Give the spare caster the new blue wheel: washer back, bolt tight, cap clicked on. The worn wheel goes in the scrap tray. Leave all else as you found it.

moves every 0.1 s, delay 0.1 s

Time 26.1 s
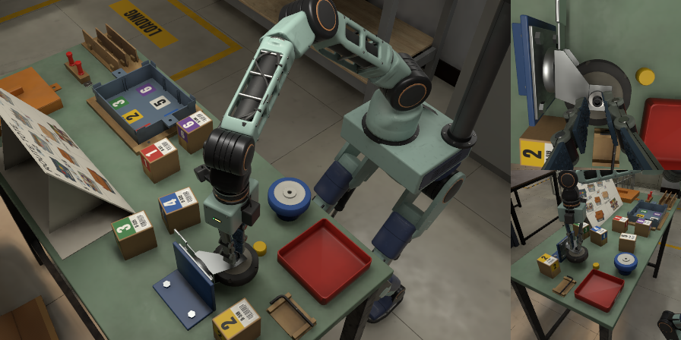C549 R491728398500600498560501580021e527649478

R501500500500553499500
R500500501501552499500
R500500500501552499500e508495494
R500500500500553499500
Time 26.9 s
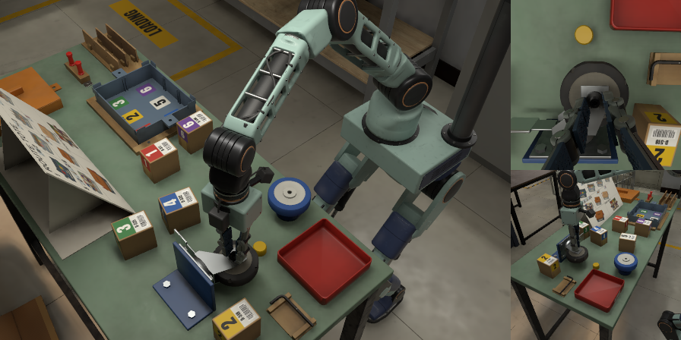C549 R491728398500600498577498437021e536643473

R500500500500552499500e507498494
R500500500500552500500
R499500501500553500500
R500500499500553499500
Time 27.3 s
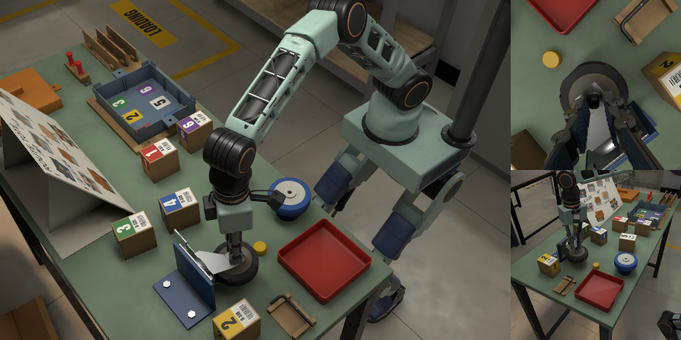C549 R491728398500600498510498400021e540642470

R500500500500552499500
R500500501500551499500
R501500501500552499500e505499495
R500500500500553499500
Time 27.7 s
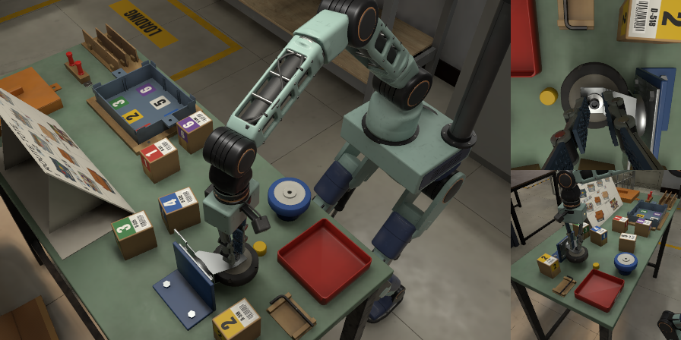C549 R491728398500600498435498424021e544641467

R499500500500553499500
R500500500500551499500
R500500500500549499500
R500500500500531500500
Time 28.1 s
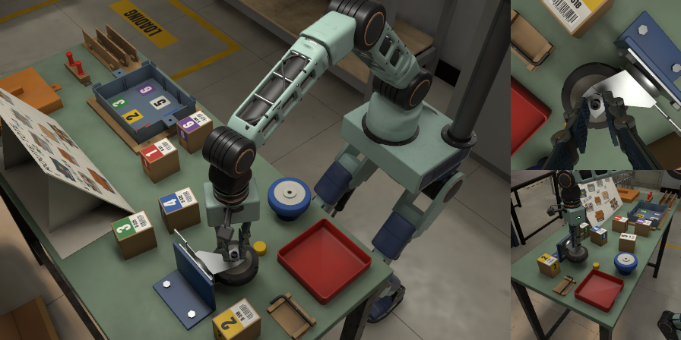C549 R491728398500600498400500493021e547640464

R500500500
R500500500500501500500
hold
R500500500500499500479
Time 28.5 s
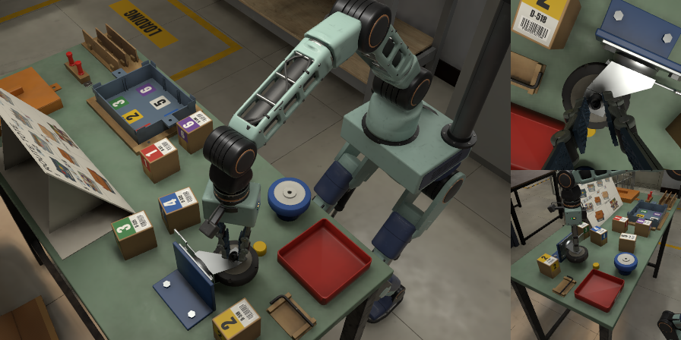C549 R491728398500600497402501521021e549640463

R500500500500498500500
R500500500500494500500
R500500500500476500500
R500500500500457501500
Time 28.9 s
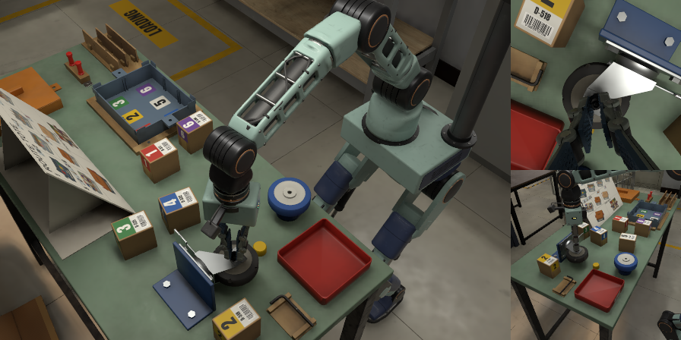C549 R491728398500600498401500511011e548640463

R500500500500449501500e490501508
R499500500500447501500
R499500500500447501500
R499500500499448501500
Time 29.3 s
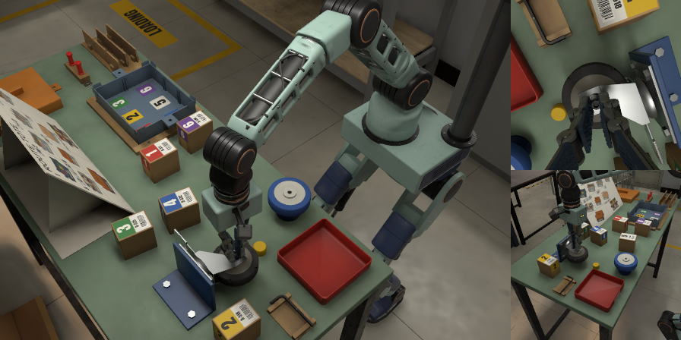C549 R491728398500600498420499439010e545641466

R499500499499447501500
R499500499499447501500
R499500499499448501500
R499500499499447502500e490503508
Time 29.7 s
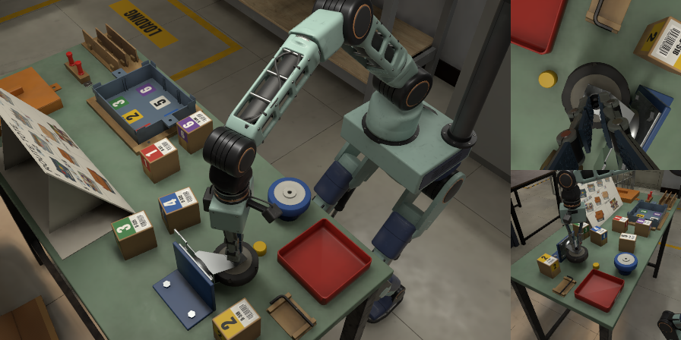C549 R491728398501600498488498401010e541641469

R499500498499447502500
R499500498499447501500
R499499498499448501500
R499499497499448501500
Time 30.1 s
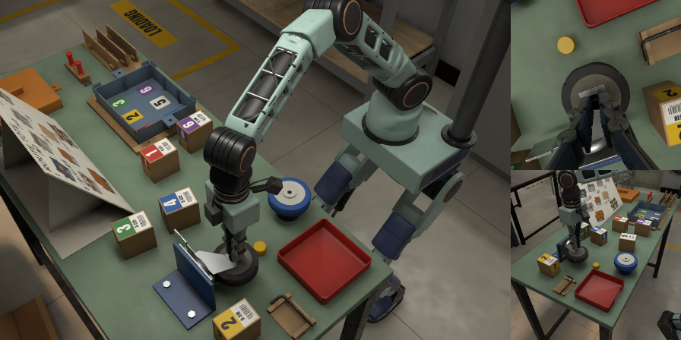C549 R491728398501600499564499423010e537643472

R499499497499448501500
R499499497499447501500e489505508
R500499497498448502500
R500499497498447501500
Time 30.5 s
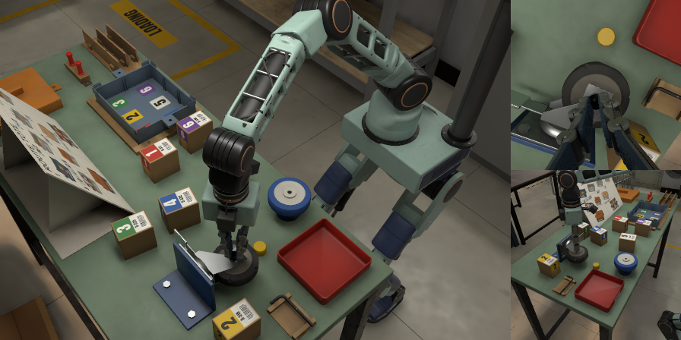C549 R491728399501600499600499491010e533645474

R500499496499447501500
R500499496499447501500
R501499496498447501500e489508508
R501499497498447501500e489509508
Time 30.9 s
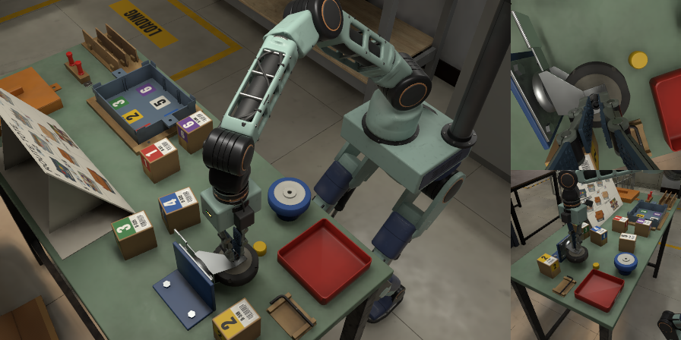C549 R491728399500600499575500566010e529648477

R501499497498448501500
R501499497499448501500
R501498497499447501500
R502498497499451501500e490509506
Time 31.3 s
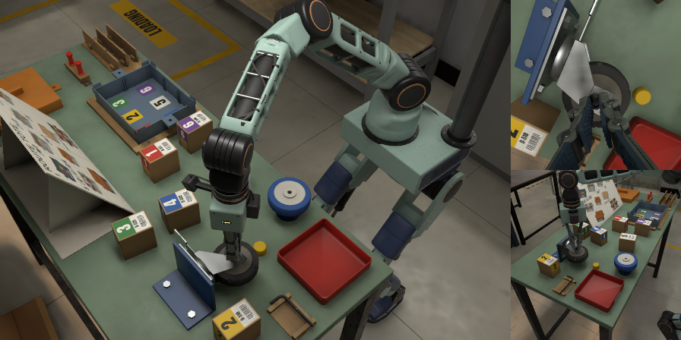C549 R491728398500600499506501600010e525651480

R502498497498469501500
R501498497498490500500
R501498497499498500500
hold
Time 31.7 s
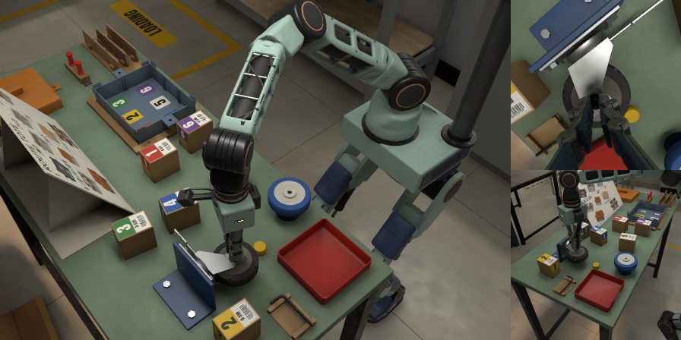C549 R491728398500600498469502595010e522654481

R500500500500500500500
hold
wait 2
R501499498500502500510
R501499497499507500500
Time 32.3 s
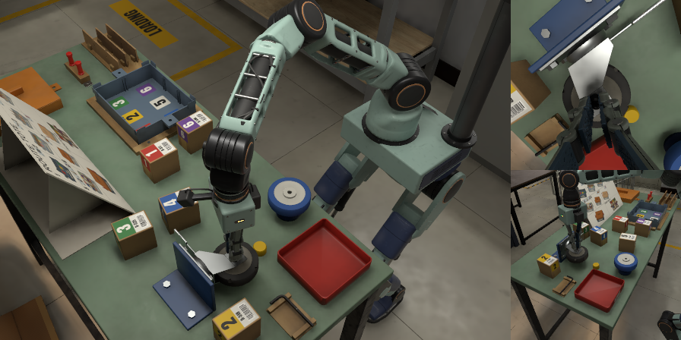C549 R491728398500600499469501595010e522654481

R501499497499525499500
R501499498500543499500
R501499497500552499500
R501499497499553499500e509492496
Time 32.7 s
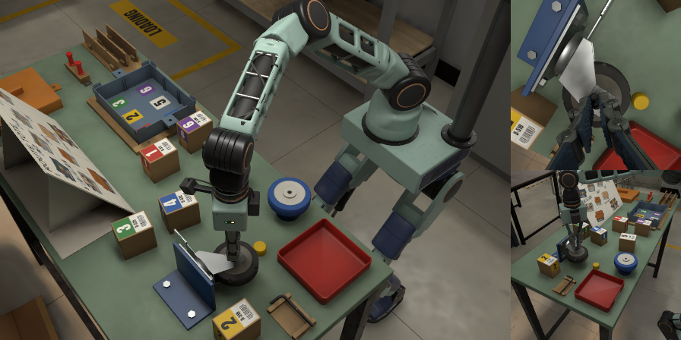C549 R491728398500600498513502599013e524652480

R501500500500554499500
R500500501500552498500
R501500500500553499500
R500500501500553499500
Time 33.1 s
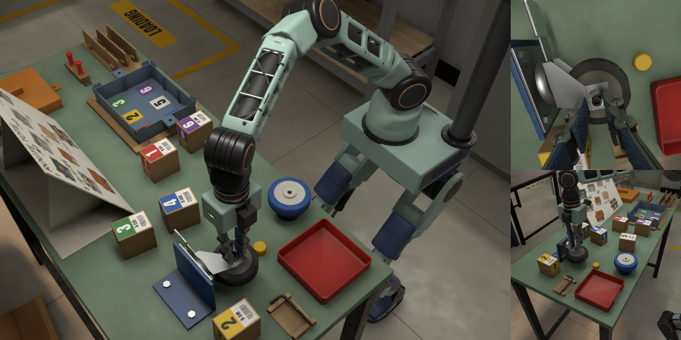C549 R491728398500600497581501559021e528648478

R500500500500552498500
R499500500500552498500e507496494
R500500500501553499500
R501500500501553499500
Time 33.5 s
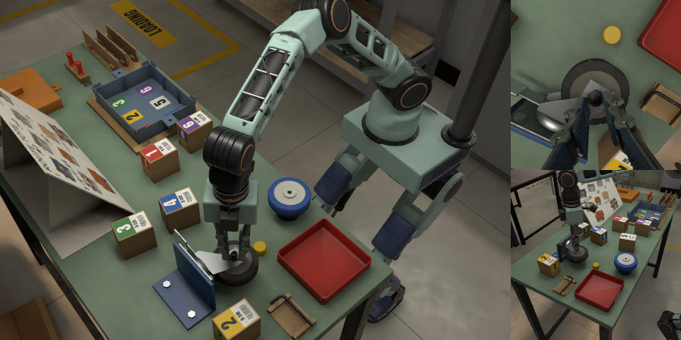C549 R491728398500600497598499482021e533645475

R500500500500552499500
R499501501500553499500e507496496
R500500500500552499500
R500500500500553499500
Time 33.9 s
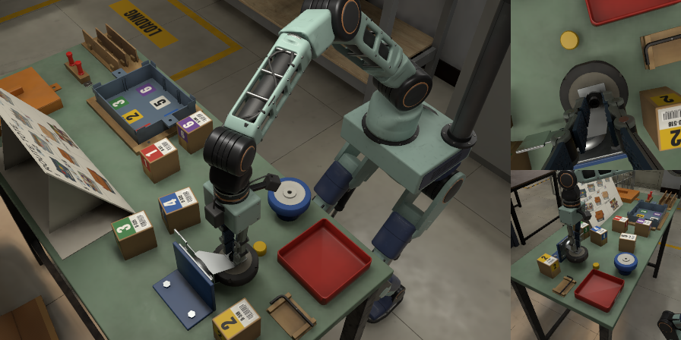C549 R491728398500600498556498417021e537643473

R500500500500553499500
R500500500500552498500
R500500500500552498500
R500500500500552499500
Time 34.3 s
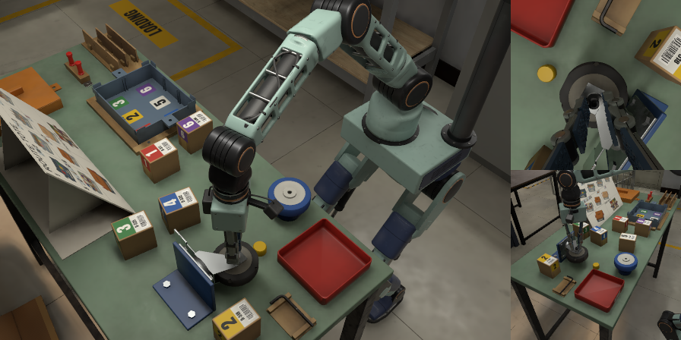C549 R491728398501600497479498402021e541642469

R500500500500552499500e507497496
R500500501500552499500
R500500501500551499500
R500500500501552499500
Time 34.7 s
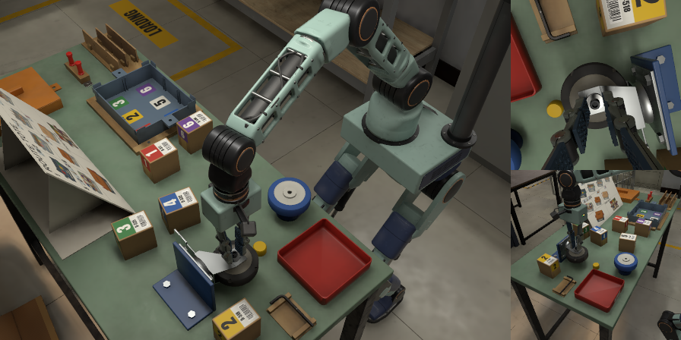C549 R491728398500600497416499447021e544640467

R500500500501552499500
R500501500500548499500
R500500500500530499500
R500500500500510500500
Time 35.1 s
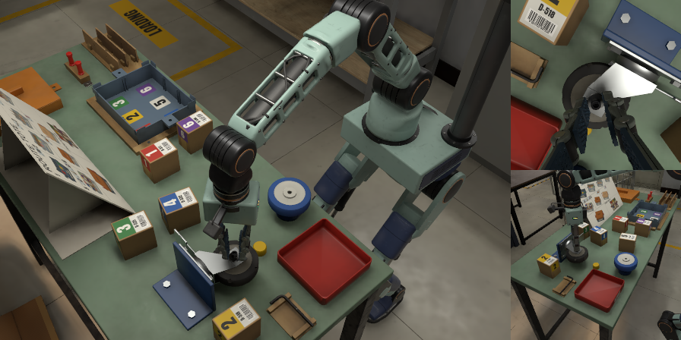C549 R491728398500600497401501516021e548640463

R499500500
hold
R500500500500499500479
R500501500500498500500
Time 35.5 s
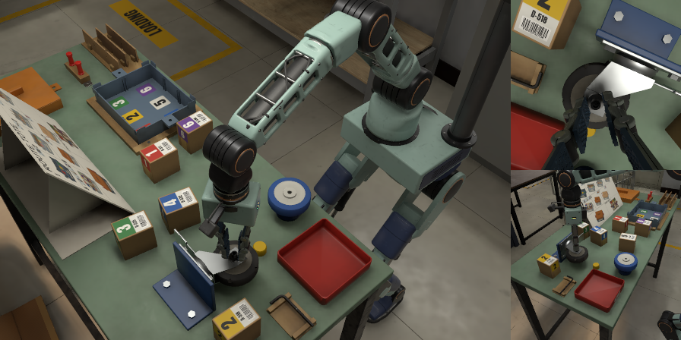C549 R491728398500600497402501520021e549640463

R500500500500494500500
R500500500500476501500
R500500500500457501500e491501508
R500500500500448501500
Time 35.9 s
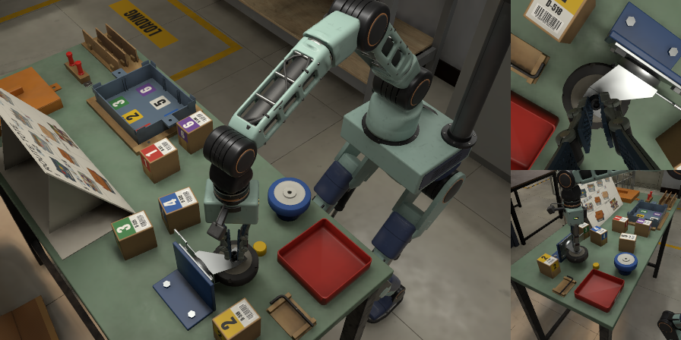C549 R491728398500600497400500494012e548640464

R499499500499448501500
R499499500499449501500
R499499499499448502500
R499499499499447502500
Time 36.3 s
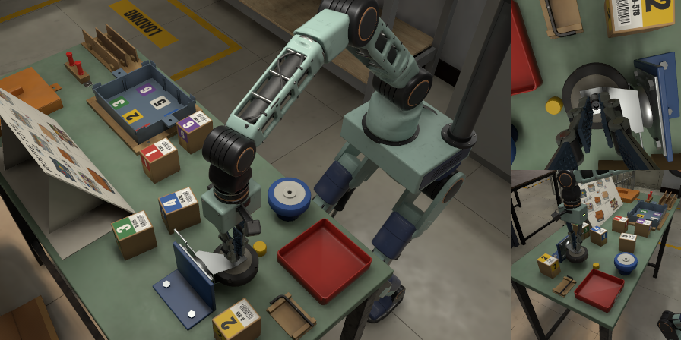C549 R491728398501600498434499424012e544641467

R499499499499448502500
R499499499499447502500
R498499498499446502500e489504509
R498499498499447501500
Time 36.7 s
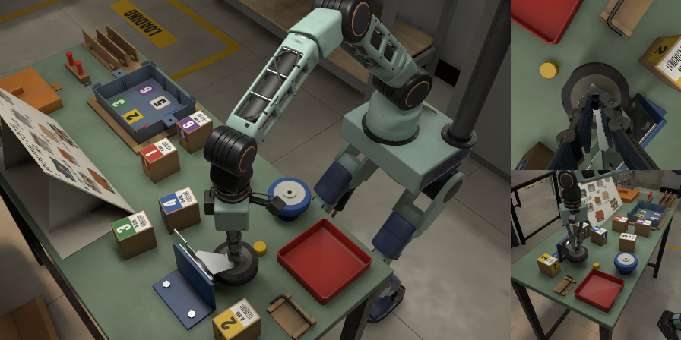C549 R491728398500600498509498400012e541641470

R498499498499448501500
R499499497499448502500
R499499497498448502500
R499499497498447502500
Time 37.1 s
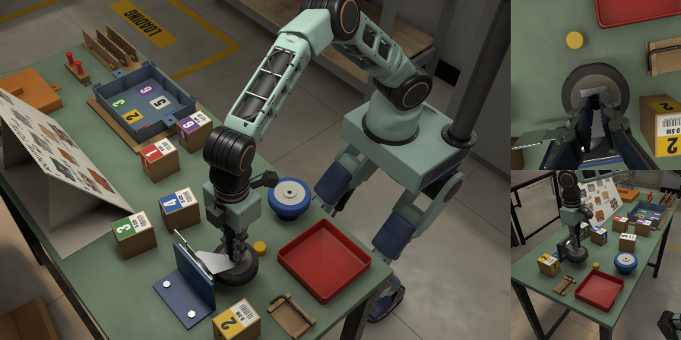C549 R491728399501600498577498436012e536643473

R499499497499447502500e489506508
R499499496499447502500
R500498496498447501500
R500498496498448501500
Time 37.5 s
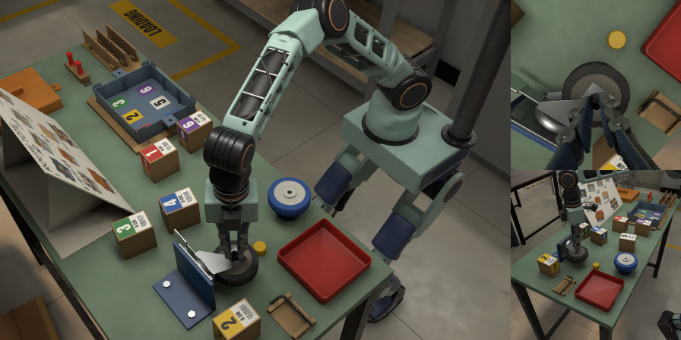C549 R491728399501600498599500512012e532646476

R500498496498447502500
R501498496498448502500
R501498496498448502500e489508507
R501498496499448502500
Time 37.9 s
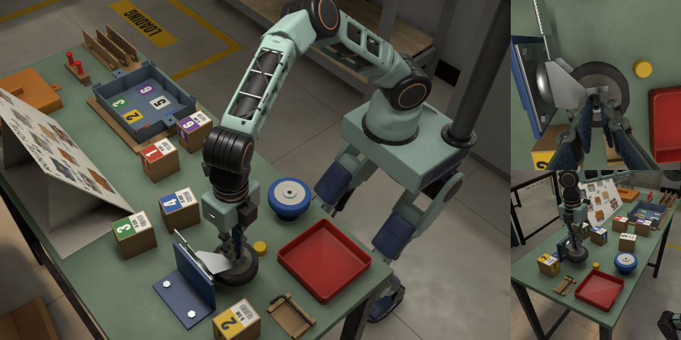C549 R491728399500600498561501579012e528648478

R501498496498447501500
R501498497498447501500
R502498497498450501500
R502498497499469501500
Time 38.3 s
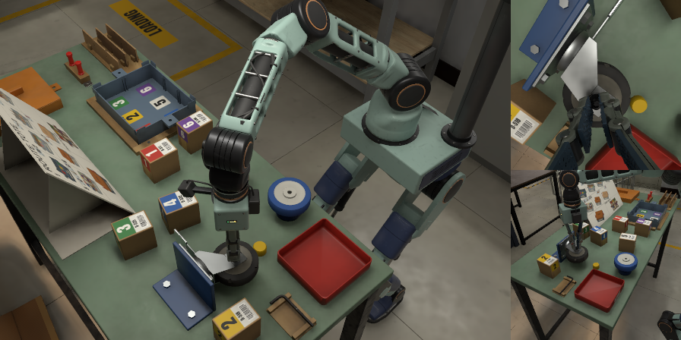C549 R491728398500600498485502599012e524652481

hold
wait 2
R500500500500500500500
hold
hold
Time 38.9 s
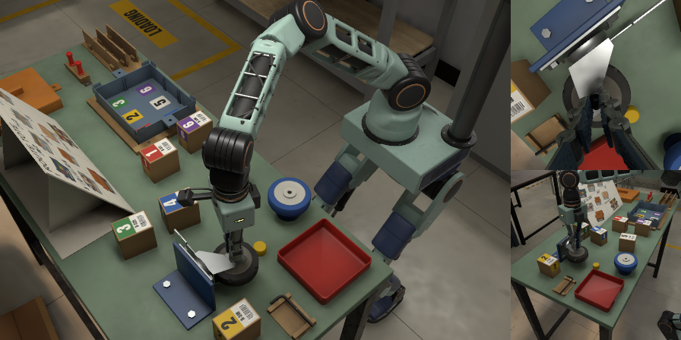C549 R491728398500600498468502595012e522653481

hold
R501499498500502500510
R501498497499507500509
R502499498499525499500
R501500501500543498500
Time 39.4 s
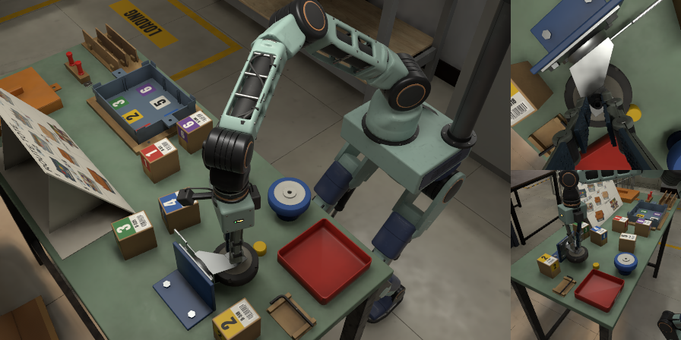C549 R491728398500600497473503596022e523653481

R500500500500550498500
R500500500500552499500
R500500500501552499500e509493495
R500500500501552498500
